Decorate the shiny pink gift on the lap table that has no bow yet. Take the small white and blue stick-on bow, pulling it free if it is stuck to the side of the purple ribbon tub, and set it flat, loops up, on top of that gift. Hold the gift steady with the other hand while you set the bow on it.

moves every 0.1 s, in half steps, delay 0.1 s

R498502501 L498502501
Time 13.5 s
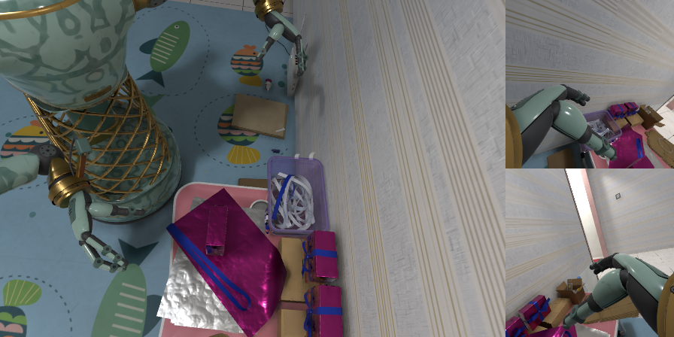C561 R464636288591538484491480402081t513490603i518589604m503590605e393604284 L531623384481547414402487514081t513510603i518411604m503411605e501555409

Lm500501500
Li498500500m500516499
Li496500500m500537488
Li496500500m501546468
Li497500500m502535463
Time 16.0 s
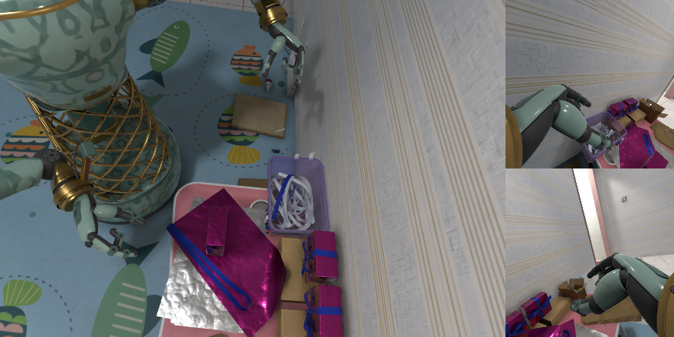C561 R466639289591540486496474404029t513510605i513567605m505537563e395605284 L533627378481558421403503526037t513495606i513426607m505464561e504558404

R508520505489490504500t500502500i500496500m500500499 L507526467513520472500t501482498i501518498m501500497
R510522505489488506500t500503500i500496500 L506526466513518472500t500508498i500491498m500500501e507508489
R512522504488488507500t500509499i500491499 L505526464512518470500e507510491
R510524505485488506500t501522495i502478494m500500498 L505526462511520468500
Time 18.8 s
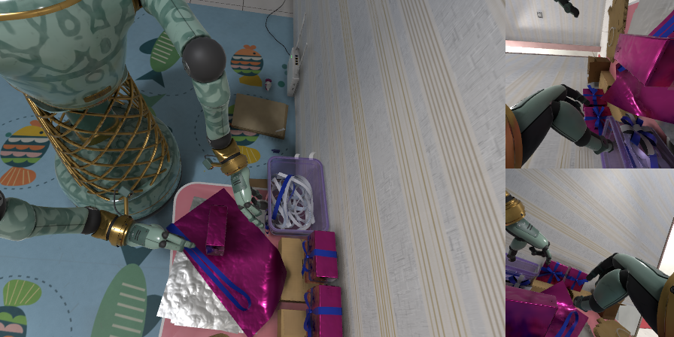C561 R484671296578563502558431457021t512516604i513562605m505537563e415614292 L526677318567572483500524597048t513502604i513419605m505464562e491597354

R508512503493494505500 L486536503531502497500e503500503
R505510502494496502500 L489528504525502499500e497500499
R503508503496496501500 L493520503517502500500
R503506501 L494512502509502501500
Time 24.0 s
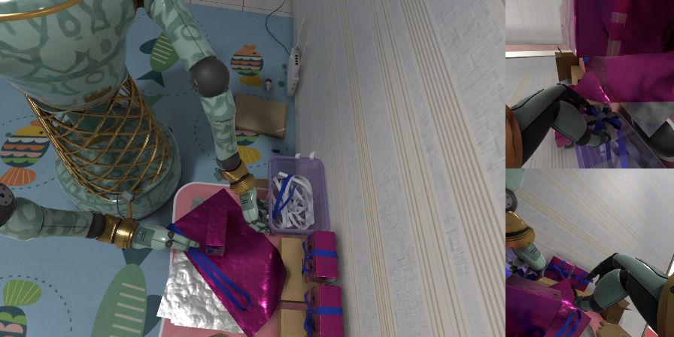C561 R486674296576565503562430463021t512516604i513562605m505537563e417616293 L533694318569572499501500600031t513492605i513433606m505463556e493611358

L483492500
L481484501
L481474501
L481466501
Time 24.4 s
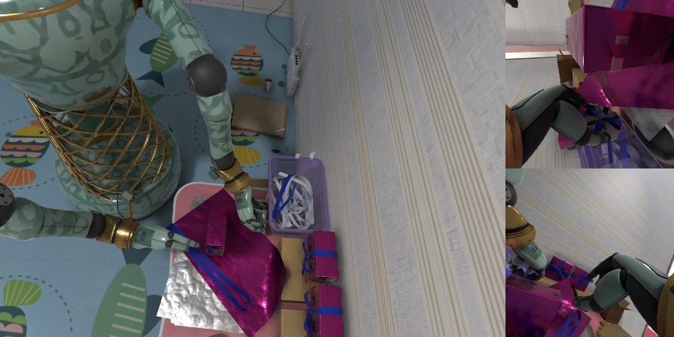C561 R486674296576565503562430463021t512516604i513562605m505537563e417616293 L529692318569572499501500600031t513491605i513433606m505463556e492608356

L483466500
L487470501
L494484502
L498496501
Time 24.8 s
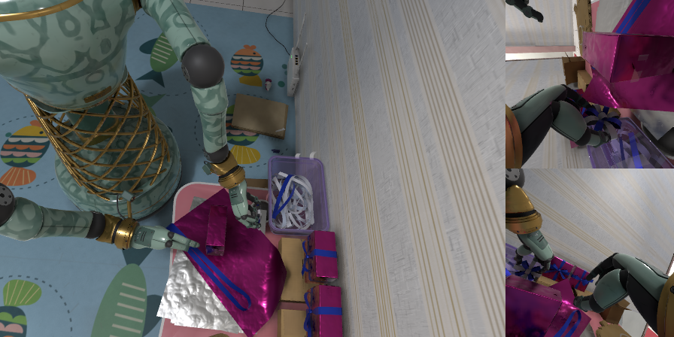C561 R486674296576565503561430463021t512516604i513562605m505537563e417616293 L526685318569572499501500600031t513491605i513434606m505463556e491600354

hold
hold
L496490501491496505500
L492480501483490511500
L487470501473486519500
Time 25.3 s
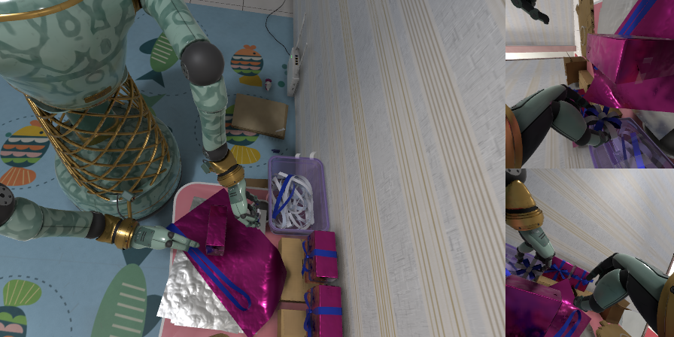C561 R486674296576565503562430463021t512516604i513562605m505537563e417616293 L525683318568573498500502600030t513491605i513434606m505463556e491598354

L485464501466482524500
L482462503461478528500
L480462503458476529500i501506499
L480466503458474531500
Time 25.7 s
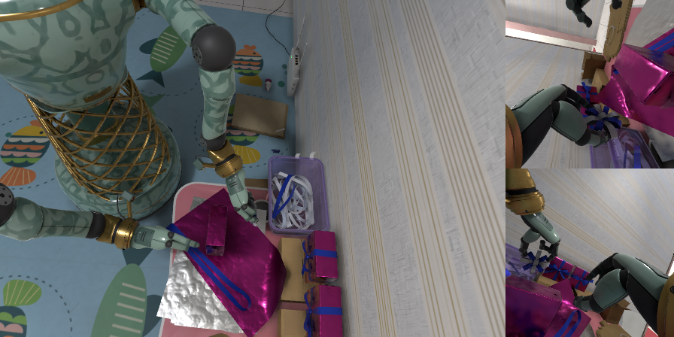C561 R486674296576565503562430463021t512516604i513562605m505537563e417616293 L521676318556582488484525596030t513491605i513434606m505463556e496593358

R501502502498500501500 L482470503459474533500
R501504504496498501500 L482476503460474535500t499494500i500504500
R502506506494496502500 L479482502460474536500e531506531
R504508505493494503500 L479490502463474538500
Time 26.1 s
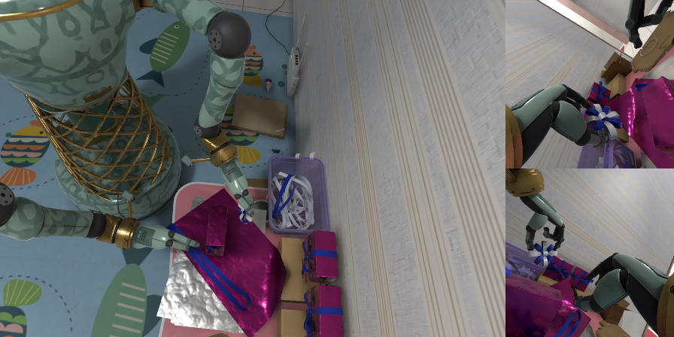C561 R486674297575566502562430464021t512516604i513562605m505537563e417616293 L517669318539587471458545579030t513491605i513435605m505463556e502591363

R507510506489492504500 L480494503463476538500
R507514508487492505500 L480500503465476537500
R508514510486490508500 L479504502466476539500
R508516510486488508500 L479510502467476543500t501495499i500506499
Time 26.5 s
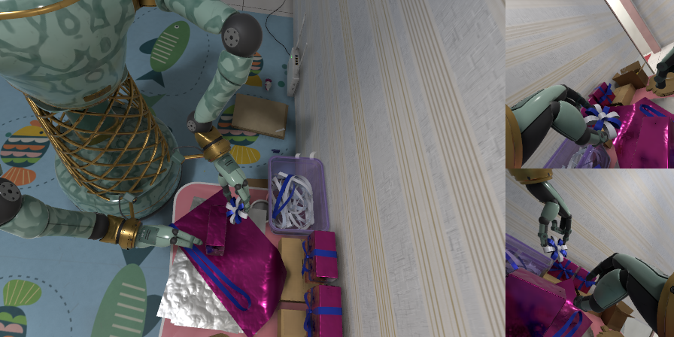C561 R487676298573568501566430473021t512516604i513562605m505537563e419616295 L512667318522585452431548554029t512490605i513434605m505463556e507595369

R509516512483488506500 L480516503468476544500
R508516510483490506500 L480522503470476544500
R507512508487490505500 L479524502471478543500
R507512508489492506500 L481526501474480540500
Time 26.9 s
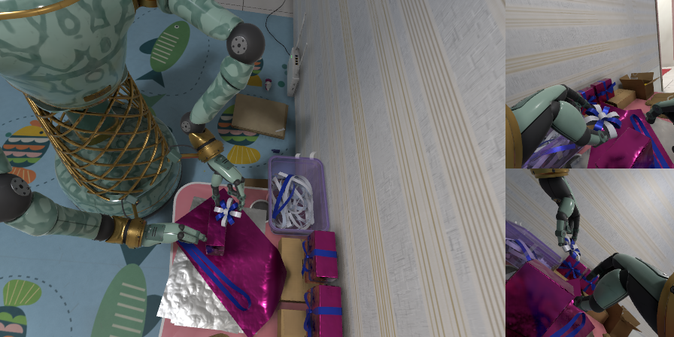C561 R489679300570572499571431487021t512516604i513562605m505537563e422617297 L507669318506576435410532529029t513490604i513435605m505463556e509603373

R505510507491494505500 L484526502479484534500
R504506505493494503500 L488522502484488525500
R503506503494496502500 L490516502488492519500
hold
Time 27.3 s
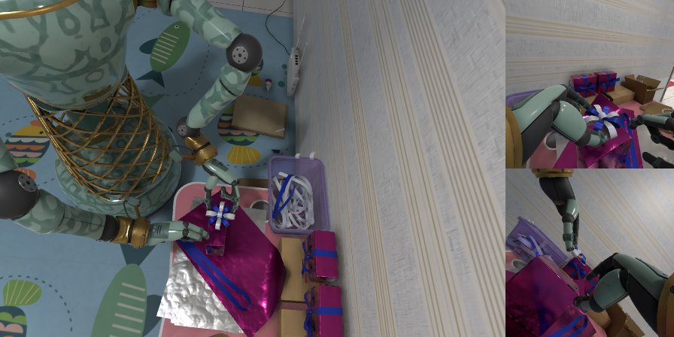C561 R491681301567574497574433496021t512516604i513562605m505537563e423617298 L503674317497564423402511513028t513490604i513435605m505463556e509611375

hold
L500500500500500500500
hold
R502504499 L498504501
R511514500 L498510501499500498500
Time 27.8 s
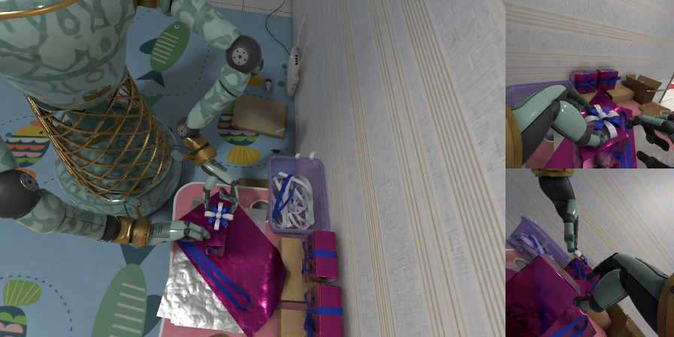C561 R491682302567574497574433497021t512516604i513562605m505537563e424617298 L503675317495562422401507511028t513490604i513436605m505463556e509612376

R522526500 L497516499499502496500
R523530500 L497522499499504496500
R520528501 L500524500499504496500
R513524499 L499520498499502496500
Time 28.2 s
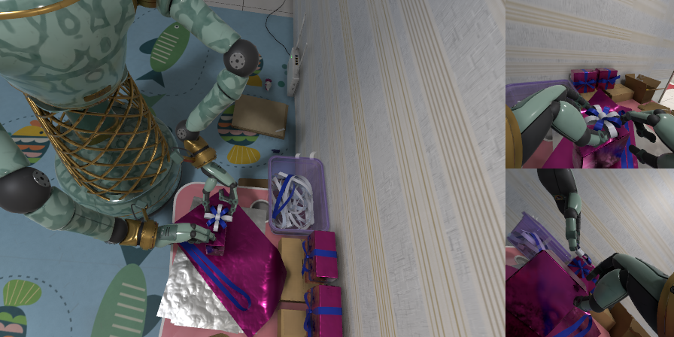C561 R495686301567574497574433497021t512516604i513562605m505537563e425622302 L502678317495561421401509513028t513490604i513436605m505463556e508614375

R508518499 L497516499499500496500
L498510501
R500506500500500500500
hold
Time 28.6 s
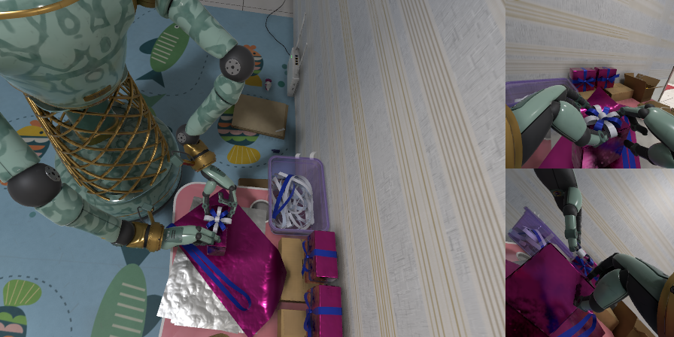C561 R497689301567574497574433497022t512516604i512564605m505537563e426626306 L502681317496561421402511513028t513490604i513436605m505463556e506617375

hold
Ri501497500
Ri501496500
Rt501503500i501497500 L500504500
Rt501506499i501495499m500500498 L500508500502502499500
Rm500500497 L500512500
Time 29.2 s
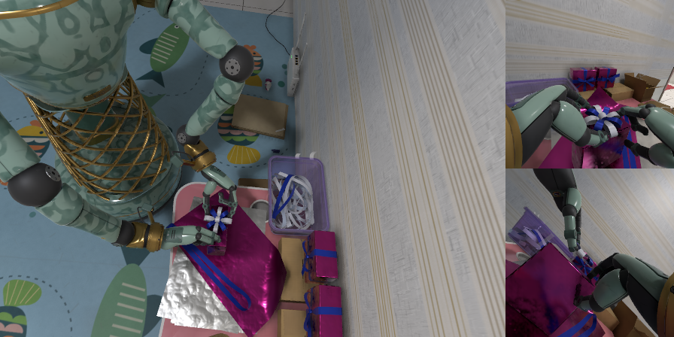C561 R497689301567574497574433497021t512517604i513565605m505537563e425627306 L502681317496561421402511514028t513490604i513436605m505463556e506618375

L500512500
Ri500496500m500500497 L500512500
L500512500
Rm501500497 L500510500
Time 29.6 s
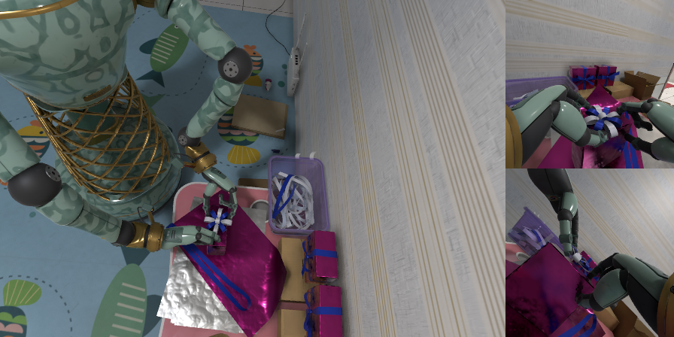C561 R497689301567574497574433497017t513521604i513564605m505537559e425627306 L502683317496561421402512514028t513490604i513436605m505463556e505619375

L500510500
L500510500
L500510500
L500508500
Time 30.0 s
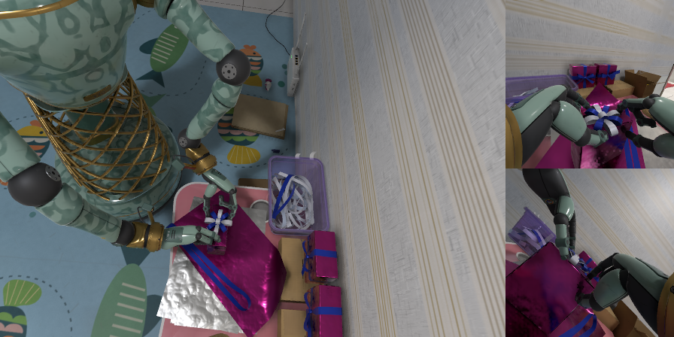C561 R497689301567574497574433497017t513521604i513564605m506537556e425627306 L503685317496561421402511514027t513489604i513436605m505463556e505620375

Lt500495500i501505500
hold
Li500504500
hold
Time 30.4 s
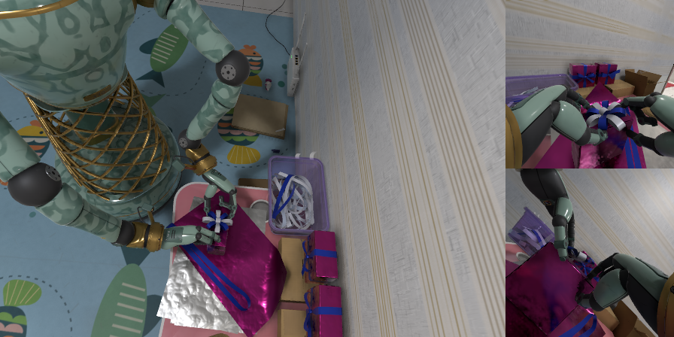C561 R497689301567574497574433497017t513521604i513564605m506537556e425627306 L503686317496561421402512514025t513487604i513437605m505463556e504621375

Li500505499m500500501
hold
L497504499
hold
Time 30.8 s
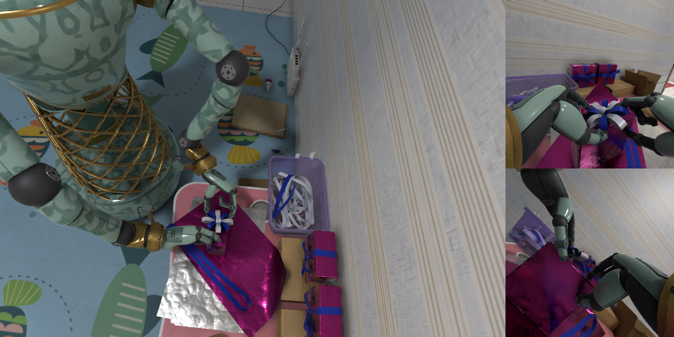C561 R497689301567574497574433497017t513521604i513564605m506537556e425627306 L503686317496561421402512514025t513488604i513438605m505463557e504621375

hold
L500504500
hold
Li500503500
Lt500499500i500501500
Lt500501500i500499500
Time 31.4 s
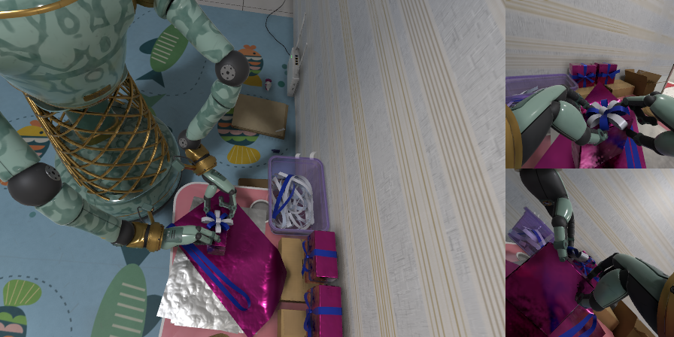C561 R497689301567574497574433497017t513521604i513564605m506537556e425627306 L503686317496561421402512514025t513488604i513438605m505463557e504621375

Lt500503500i500498500
Lt500504500i500496500
Lt500505500i500495500
Lt500511500i500485500m500500502
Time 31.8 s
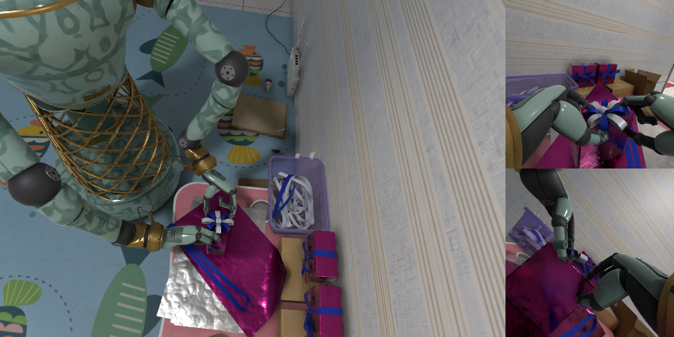C561 R497689301567574497574433497017t513521604i513564605m506537556e425627306 L503686317496561421402512514028t513490604i513436605m505463557e504621375

Lt500511500i500480499m500501504
Li500481498
Li500494499m500500503
Li500502501
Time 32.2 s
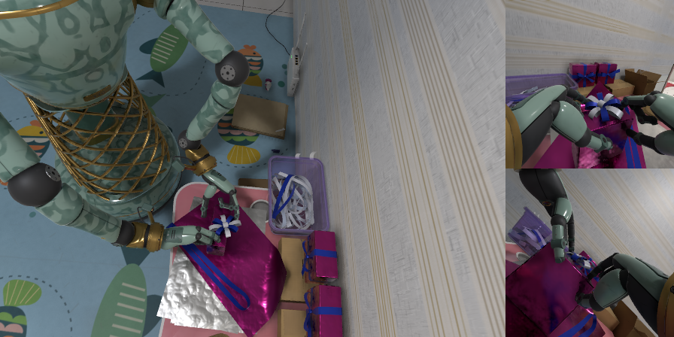C561 R497689301567574497574433497017t513521604i513564605m506537556e425627306 L503686317496561421402511514049t513501604i513416604m505464561e504621375

Li500505501
hold
hold
L496500501502500499500
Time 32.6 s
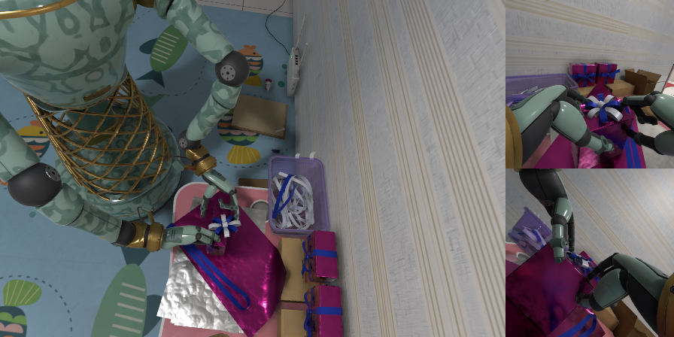C561 R497689301567574497574433497017t513521604i513564605m506537556e425627306 L503686317496561421402511514049t513502604i513419605m505463562e504621375

L493498503506500500500
L491498504511500500500
L491498504515500501500
L489498504522500500500
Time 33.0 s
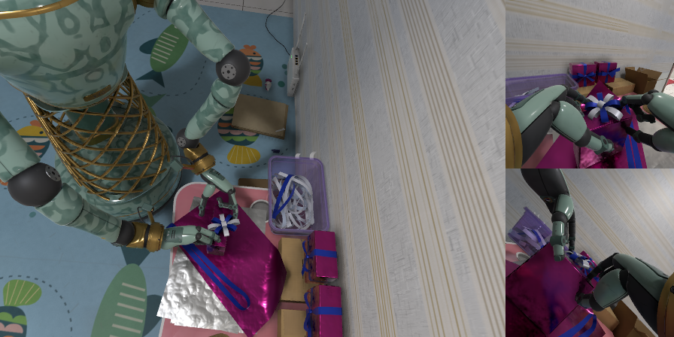C561 R497689301567574497574433497017t513521604i513564605m506537556e425627306 L501685317496565424402511515049t513502604i513419605m505463562e504619374

L491498504524502502500
L494498502524500502500
L496500500522500502500
L497500499518500502500
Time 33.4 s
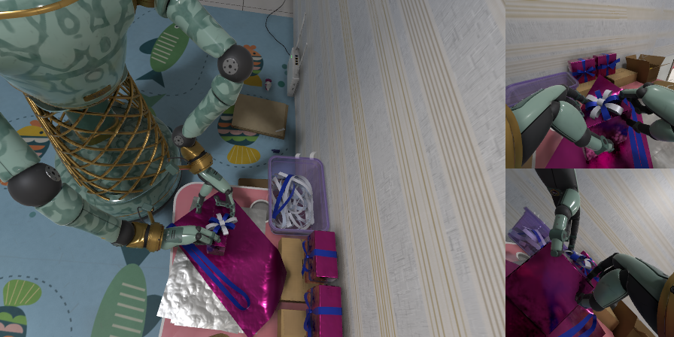C561 R497689301567574497574433497017t513521604i513564605m506537556e425627306 L500685318495577436402507517049t513502604i513419605m505463562e505614372

L500500500511500500500
L500502500506500500500
hold
hold
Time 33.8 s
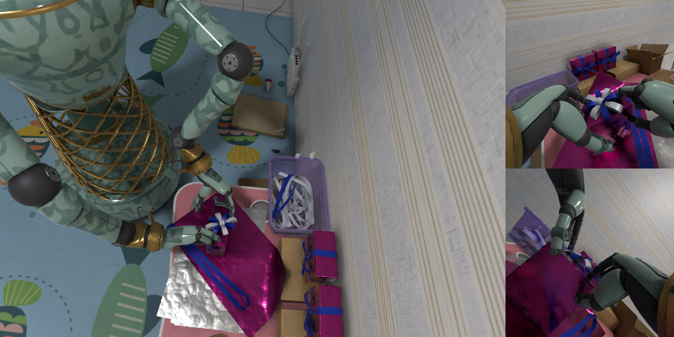C561 R497689301567574497574433497017t513521604i513564605m506537556e425627306 L499685319494582444402505517049t513502604i513419605m505463562e505611370

L501502504500506500500
L503502507500512500500
L504502511500514500500
L505502513499514498500
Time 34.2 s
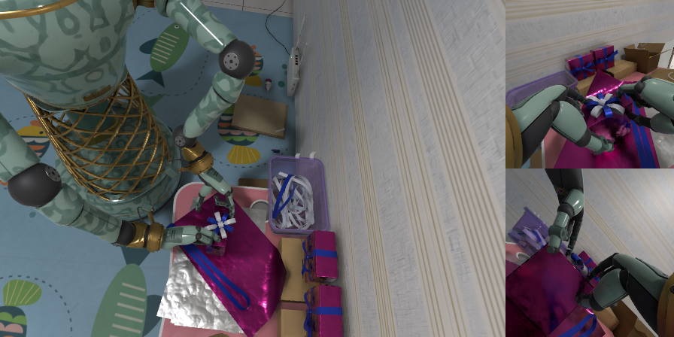C561 R497689301567574497574433497017t513521604i513564605m506537556e425627306 L500685319491583444402504522049t513502604i513419605m505463562e506611371

L504502509500512500500
L503502507500508500500
hold
L500502500500502500500
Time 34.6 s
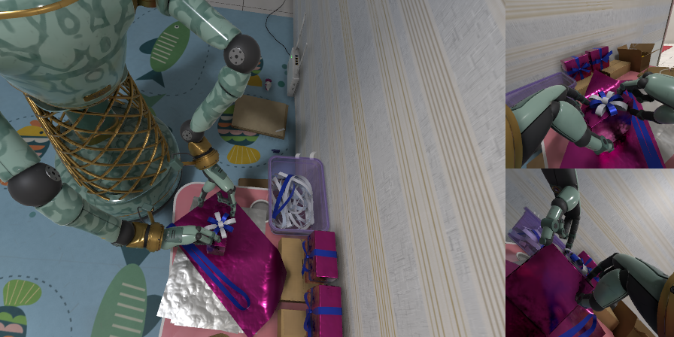C561 R497689301567574497574433497017t513521604i513564605m506537556e425627306 L500685321487583445405505530049t513502604i513419605m505463562e508609373

L500502500
hold
hold
hold
L501486502
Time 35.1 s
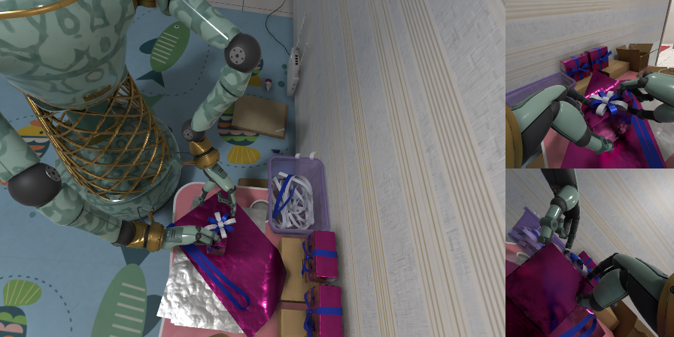C561 R497689301567574497574433497017t513521604i513564605m506537556e425627306 L500685322486583445405505531049t513502604i513419605m505463562e508609374

L502470499
L492468490e506474500
L480476480
L470486473
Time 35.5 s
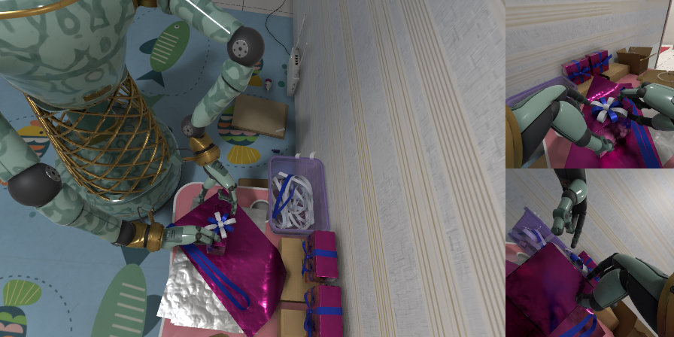C561 R497689301567574497574433498017t513521604i513564605m506537556e426627306 L500680321486583445405505531049t513502604i513419605m505463562e510605374

L467498470
L476508477
L487516488
L494518496
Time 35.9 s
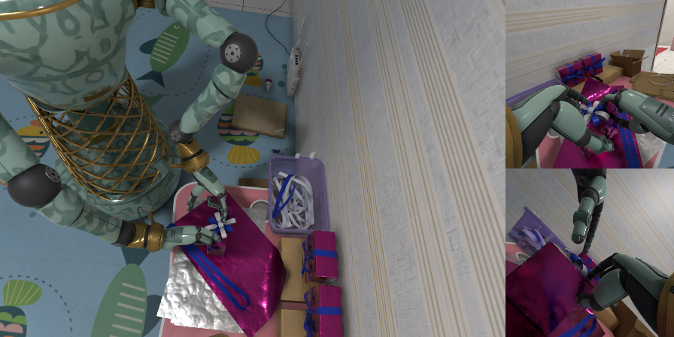C561 R497689301567574497574433497017t513521604i513564605m506537556e426627306 L494679315486583445405505531049t513502604i513419605m505463562e506606369

L498518501
hold
hold
hold
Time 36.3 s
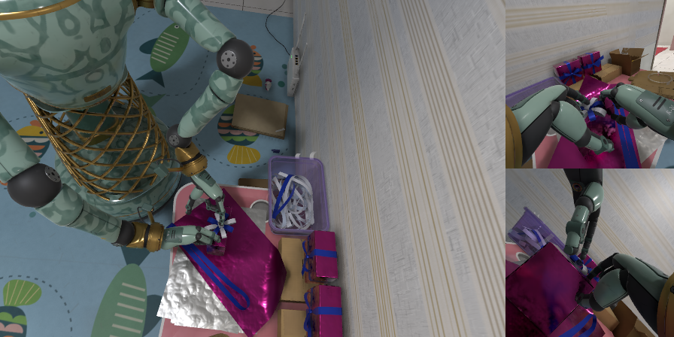C561 R497689301567574497574433498017t513521604i513564605m506537556e426627306 L494681315487583445405505531049t513502604i514418605m505463562e505608368

hold
L500490500i499501500
L499474503
L500458506
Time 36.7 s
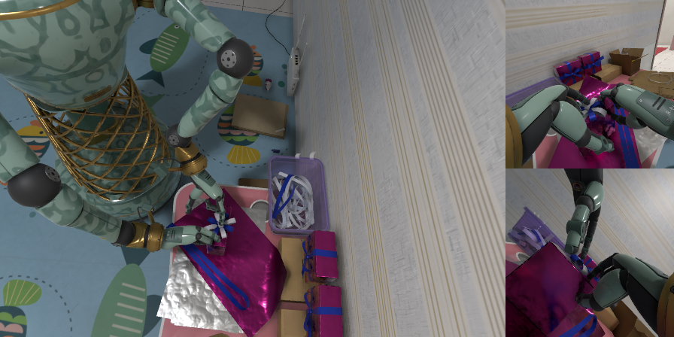C561 R497689301567574497574433498017t513521604i513564605m506537556e426627306 L494681315487583445405505531049t513502604i513419605m505463562e505608368

L501452508
L502456510
L503466507
L501482504
